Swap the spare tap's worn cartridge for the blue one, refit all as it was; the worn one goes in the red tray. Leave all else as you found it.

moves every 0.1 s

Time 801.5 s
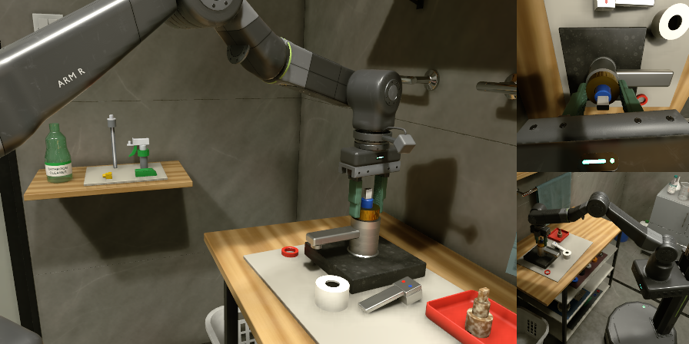C515 R553574443500600500411500455047e478479401

R499499499500514500500
R499499499500515500500
R499499499500514500500
R499499499500511500500
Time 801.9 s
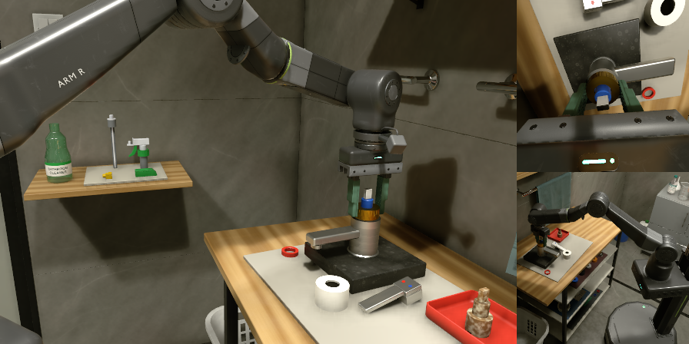C515 R553574443500600499404500472047e478479401

R499499500500498500500
hold
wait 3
R499499499500497500517
hold
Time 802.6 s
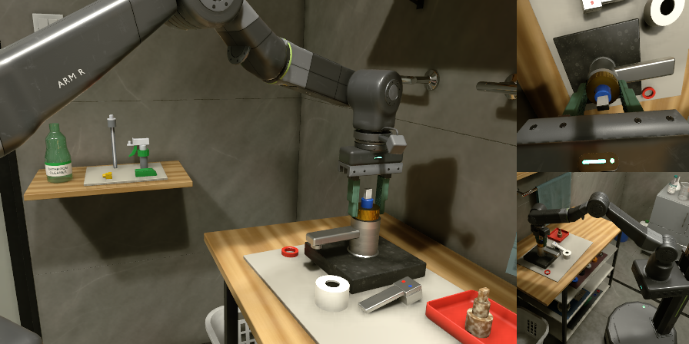C515 R553574443500600500404500471048e478479401

hold
hold
hold
hold
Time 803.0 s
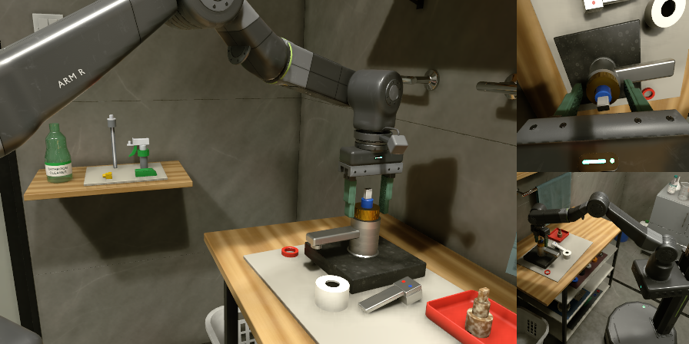C515 R553574443500600499405500469064e478479401

hold
hold
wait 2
R498498500
hold
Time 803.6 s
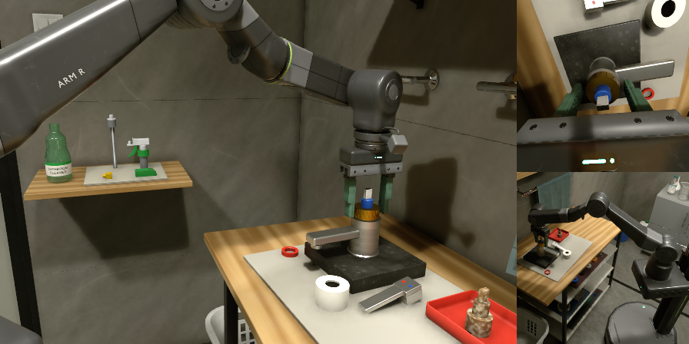C515 R553574443500600499405500468064e478479401

hold
R499499500
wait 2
R498491500500496500500
R498480500500491500500
